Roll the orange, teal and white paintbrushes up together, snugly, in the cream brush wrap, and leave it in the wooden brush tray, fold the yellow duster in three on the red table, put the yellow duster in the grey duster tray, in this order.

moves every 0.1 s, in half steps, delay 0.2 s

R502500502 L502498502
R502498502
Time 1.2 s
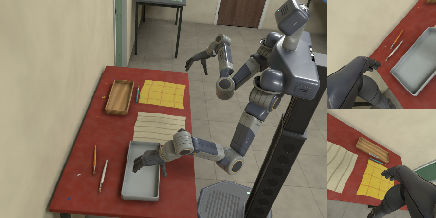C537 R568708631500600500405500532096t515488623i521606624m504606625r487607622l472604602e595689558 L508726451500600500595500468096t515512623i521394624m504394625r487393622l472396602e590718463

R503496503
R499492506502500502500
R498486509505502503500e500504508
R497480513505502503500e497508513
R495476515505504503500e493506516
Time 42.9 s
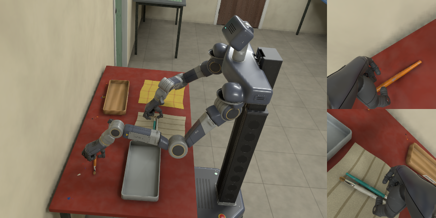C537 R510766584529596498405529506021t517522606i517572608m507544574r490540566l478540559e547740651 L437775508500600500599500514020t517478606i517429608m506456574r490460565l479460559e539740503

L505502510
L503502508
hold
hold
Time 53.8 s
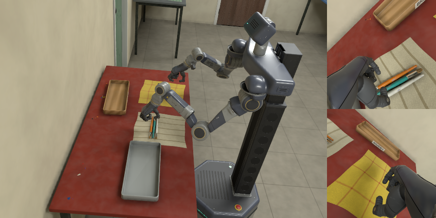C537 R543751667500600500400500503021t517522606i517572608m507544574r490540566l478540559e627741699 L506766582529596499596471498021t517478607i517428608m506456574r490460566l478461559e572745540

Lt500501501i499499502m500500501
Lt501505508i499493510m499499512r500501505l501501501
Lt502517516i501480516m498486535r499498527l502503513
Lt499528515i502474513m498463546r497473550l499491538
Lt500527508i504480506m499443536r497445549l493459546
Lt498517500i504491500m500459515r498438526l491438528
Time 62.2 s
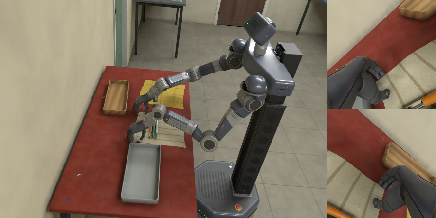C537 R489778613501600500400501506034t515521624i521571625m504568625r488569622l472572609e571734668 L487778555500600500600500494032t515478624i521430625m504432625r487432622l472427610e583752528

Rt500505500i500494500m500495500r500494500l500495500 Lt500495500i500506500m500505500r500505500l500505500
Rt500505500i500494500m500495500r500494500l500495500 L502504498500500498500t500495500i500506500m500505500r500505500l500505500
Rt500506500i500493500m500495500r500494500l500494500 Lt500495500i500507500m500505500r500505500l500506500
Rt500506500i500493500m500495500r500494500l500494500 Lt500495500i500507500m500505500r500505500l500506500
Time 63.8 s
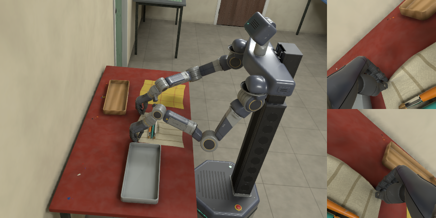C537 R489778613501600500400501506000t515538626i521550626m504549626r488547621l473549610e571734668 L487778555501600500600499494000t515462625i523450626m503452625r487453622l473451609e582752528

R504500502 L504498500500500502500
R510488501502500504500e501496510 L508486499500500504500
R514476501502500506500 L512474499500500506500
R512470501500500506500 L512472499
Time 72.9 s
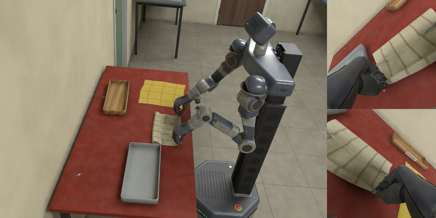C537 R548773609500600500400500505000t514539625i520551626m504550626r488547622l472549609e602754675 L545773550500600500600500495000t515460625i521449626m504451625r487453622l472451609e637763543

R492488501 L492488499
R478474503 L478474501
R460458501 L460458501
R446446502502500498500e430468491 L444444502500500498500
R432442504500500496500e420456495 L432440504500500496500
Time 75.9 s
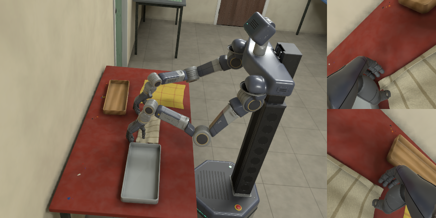C537 R492776612525597499403525505044t515518625i521578627m504575626r486577623l471580611e566731661 L489776553524597499597476495046t515483625i521421627m504422626r487423623l471420611e572744529

hold
hold
hold
hold
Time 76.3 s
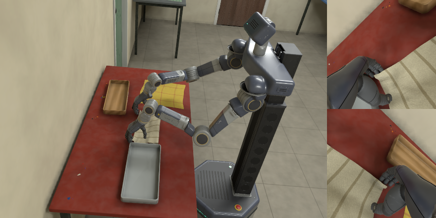C537 R492776612525597499403525505061t515509624i521585625m504585626r488585622l472587609e566731661 L489776553524597499597476495061t515491625i521415626m504415625r487416621l472413609e572744529

R500498500 L500498502
R494496502 L494496502
R486492501 L486492501
R480488501 L480488501
R486480501500502502500 L484478501
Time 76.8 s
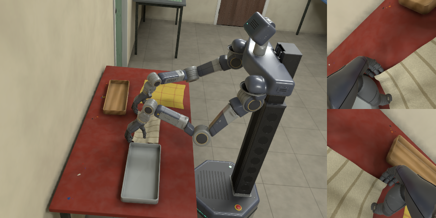C537 R491775613525597499403525505061t515509624i521585625m504585626r488585622l472587609e565730660 L487775553525597499597475495061t515491625i521415626m504415625r487416621l472413609e571743529

R502468502500500504500 L500468502500500502500
R530468502501500512500 L530468502499500508500
R560478500500500524500 L562476500501500518500
R582494499502500528500e561558548 L582490501500500524500
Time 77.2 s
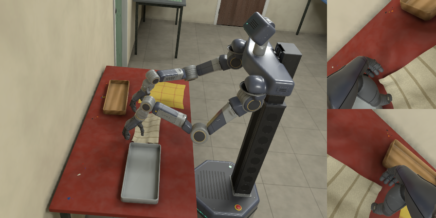C537 R489770613523597499403523505061t515509624i521585625m504585626r488585622l472587609e564728660 L485770554523597499597477495061t515491625i521415626m504415625r487416621l472413609e568740529

R588508500502500526500e569558541 L588504504500500528500
R572514499501500520500e561550524 L572514505501500522500
R544512497 L546516503501500514500
R520508499500500502500 L522512501
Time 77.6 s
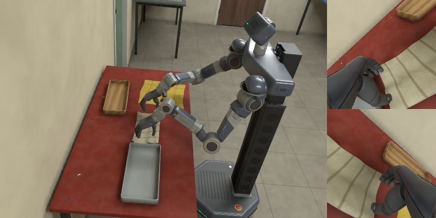C537 R505770613502600500400502505061t515509624i521585625m504585626r488585622l472587609e576740669 L502769554504600500600496495061t515491625i521415626m504415625r487416621l472413609e586754528

hold
L502502500500500500500
hold
hold
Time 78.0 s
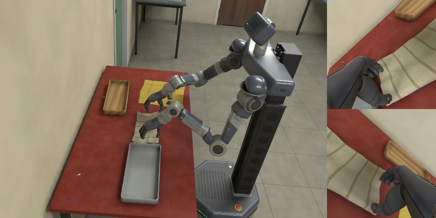C537 R509771612499600500400499505061t515509624i521585625m504585626r488585622l472587609e582744670 L506771554500600500600500495061t515491625i521415626m504415625r487416621l472413609e595759529

R502504500t500506500i500495500m500495500r500495500l500496500 L502502500t500495500i500504500m500505500r500505500l500505500
R502512502500498498500 L502510500
R500522504t500506500i500495500m500495500r500495500l500496500 L502522500500498498500t500495500i500504500m500505500r500505500
R500530502t500504500i500495500m500495500r500495500l500496500 L502530498t500496500i500505500m500505500r500505500l500504500
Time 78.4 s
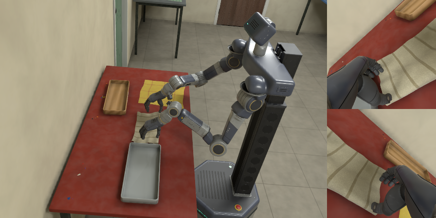C537 R509772612500600500400500505059t515510624i521584625m504584626r488584622l472586609e582744670 L506772554500600500600500495059t515490625i521416626m504416625r487417621l473414610e596759529

R502526500t500504500i500495500m500494500r500495500l500496500 L502528500t500496500i500505500m500505500r500505500l500504500
R502520500i500495500m500494500r500495500l500496500 L502518500t500496500i500505500m500505500r500505500l500504500
Rt500503500i500495500m500494500r500495500l500496500 L502510500t500496500i500506500m500505500r500505500l500504500
R502506502500500498500t500504500i500496500m500494500r500494500l500496500 Lt500496500i500506500m500505500r500505500l500504500
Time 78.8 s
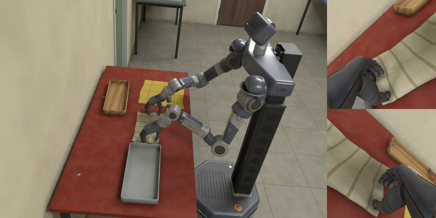C537 R509777613501600500400501504045t515517624i521577625m504576626r488577622l472580609e584746670 L506777554501600500600499496046t515484625i521423626m504423625r487424621l473421609e598760530

Ri500496500m500494500r500494500l500496500 Lt500495500i500507500m500505500r500505500l500504500
Rt499504500i500496500m500494500r500494500l500496500 Lt500495500i500507500m500505500r500505500l500504500
Rt499505500i500496500m500494500r500494500l500496500 Lt500495500i500507500m500505500r500505500l500504500
Ri500496500m500494500r500494500l500495500 Lt500494500i500507500m500505500r500505500l500504500
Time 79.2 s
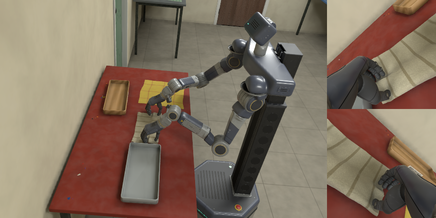C537 R509778613502600500400502504036t516518624i521570625m504568626r488569622l472574609e584746670 L506778554501600500600499496035t515481625i521431626m504430625r487431621l473426609e598760530

Rt500506500i500496500m500494500r500494500l500495500 Lt500493500i500507500m500506500r500505500l500505500
Rt500506500i500496500m500494500r500494500l500495500 Lt500493500i500507500m500506500r500505500l500505500
Rt500507500i500496500m500494500r500494500l500494500 Lt500492499i500507499m500506499r500505500l500505500
Rt500507499i500496500m500494499r500494500l500494500 Lt500492499i500508499m500506499r500505500l500505500
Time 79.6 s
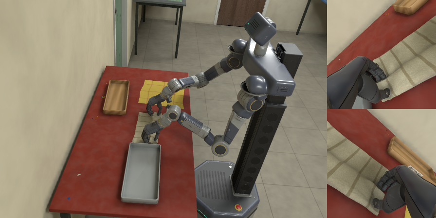C537 R509778613502600500400502504028t515520625i521565625m504560626r488561622l472568609e584746670 L506778554501600500600499496024t515477625i521440626m504437626r487437621l473432609e598760530

Rt499503499i500495500m500494499r500494500l500494500 Lt499492499i500507499m500505500r500505500l500505500
Ri500495500m500494500r500494500l500494500 Li500505500m500504501r500505500l500506500
Rt499501500i500495500m500495500r500494499l501494500 Lt499494500i500505499m500505500r500505500l500506500
Ri500495500m500495500r500494499l501494500 Lt500494500i500505499m500506500r500505500l500506500
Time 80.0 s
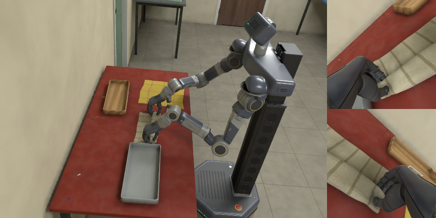C537 R509778613502600500400502504019t516523624i521560625m504553625r488554622l472561610e584746670 L506778554501600500600499496011t515471625i521448626m504444625r487443621l473438609e598760530

Ri500495500m500496500l500494500 Lt500498500m500506500r500505500l500506500
Ri500495500l500494500 Lm500506500r500505500l500506500
Ri500494500l500495500 Lt500486496i499506498m501503498r500504500l500506500
Ri500494499 Lt501476493i498511496m501504497
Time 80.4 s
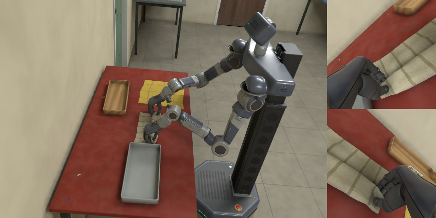C537 R509778613502600500400502504013t516523624i521554626m504548626r488547621l472553610e584746670 L506778554501600500600499496005t516471625i521450625m504450626r487450622l472446610e598760530

Rt500507499i500498499m500499499 Lt502468489i498514494m501505496
Rt500516497i499495498m501497498 Lt502471489
Rt501526494i499491496m501494497 Li499515493m500506497
Rt502529491i499490495m501494497 Lt502471488i497516493m500507497
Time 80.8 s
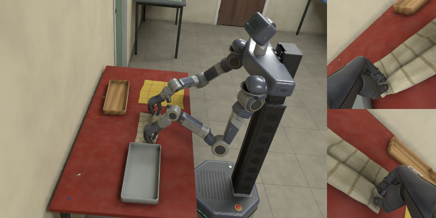C537 R509778613502600500400502504008t516525624i521548625m504546625r488547621l472549610e584746670 L506778554501600500600499496000t516466625i521451625m504452625r487453622l473451610e598760530

Ri499490495
Rt502526491i498489495
R500504502 L502504500
R500498502t502526490 L502500500
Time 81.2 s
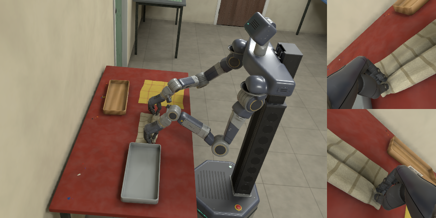C537 R509778613502600500400502504000t516531624i521545624m505545625r488547621l472549610e584746670 L506778554501600500600499496000t517466625i523451625m503453625r487453622l473451610e598760530

R502484502t502526490 L502484500
R502466500500500502500 L502466500
R502446498e480480507 L502446500t501471488
R504438500500498502500e474474506 L504436500500500502500
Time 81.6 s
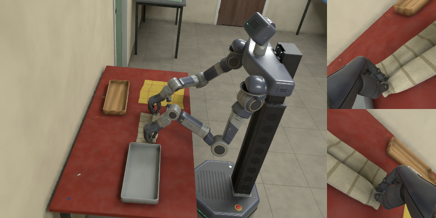C537 R509777613502600500400502505000t516533624i522546624m505546625r488547621l472549610e584746670 L506777554501600500600499496000t517465625i524451625m503454624r487453622l473451610e598760530

R504448500 L504448500
R502466500 L502468500m501506497
R500484500 L502484500
L502494500
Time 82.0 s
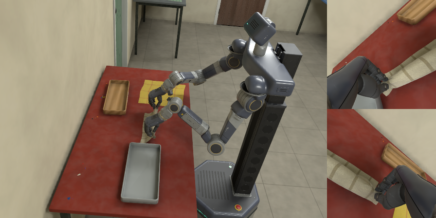C537 R509765613500600500400500504000t516533624i522546624m505546625r488547621l472549610e580742671 L506764554500600500600500496000t517465625i524451625m503454624r487453622l473451610e592757529

hold
hold
R498486506500500502500 L500488504500498502500
R491472511500496504500 L499472512500496502500
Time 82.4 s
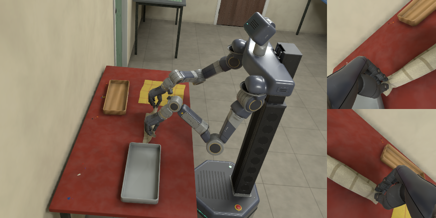C537 R508763613500600500400500504000t516533624i522546624m505546625r488547621l472549610e579741671 L506763554500600500600500496000t517465625i524451625m503454624r487453622l473451610e591757528

R481454521500492504500 L497454522500492504500e466480498
R470442532500488506500 L494442532500488506500
R459448541499484508500 L493448544499484508500t501471488
R451464549499482508500 L490464553499482508500
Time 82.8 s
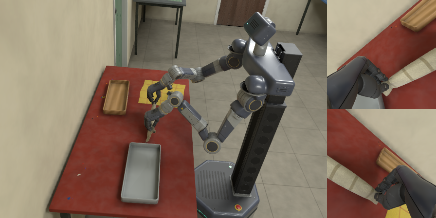C537 R506758615498600500400498501000t517533624i522546624m505546625r488547621l472549610e577739673 L505758557498600500600502500000t517465625i524451625m503454624r487453622l473451610e587755528

R444480554499478510500 L488480559499480508500
R444492554499478510500e508486531 L488492559499478510500
R457498543499484508500 L491498548499482508500
R474498526500490506500 L496500530500490506500
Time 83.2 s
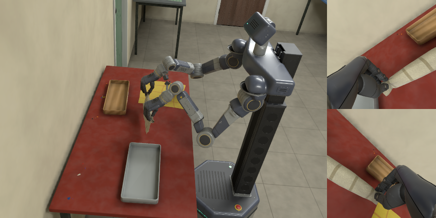C537 R493749627491600499402491484000t517533624i522546624m505546625r488547621l472549610e577734679 L502749570492600499598508515000t517465625i524451625m503454624r487453622l473451610e579750533

R489498509 L501498512500496504500
R500498500500498502500
L502500498
hold
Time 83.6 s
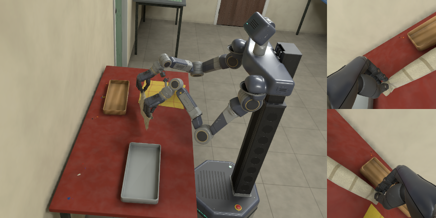C537 R487749632488599498403488478000t517533624i522546624m505546625r488547621l472549610e577732682 L501749576488599497597512522000t517465625i524451625m503454624r487453622l473451610e577749538

hold
hold
hold
hold
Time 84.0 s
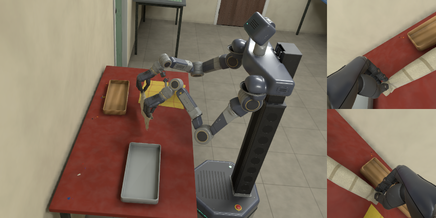C537 R487749632488599498403488477000t517533624i522546624m505546625r488547621l472549610e578733682 L501749576488599497597512522000t517465625i524451625m503454624r487453622l473451610e577749538

hold
R502498498
hold
hold
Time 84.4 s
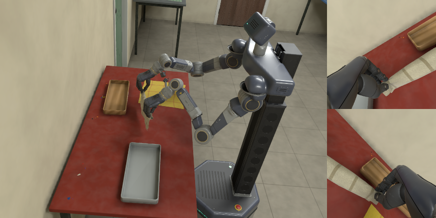C537 R487749632488599498403488477000t517533624i522546624m505546625r488547621l472549610e578733682 L501749575488599498597512522000t517465625i524451625m503454624r487453622l473451610e577749538

B501499499
hold
B502499498
hold
B502499498
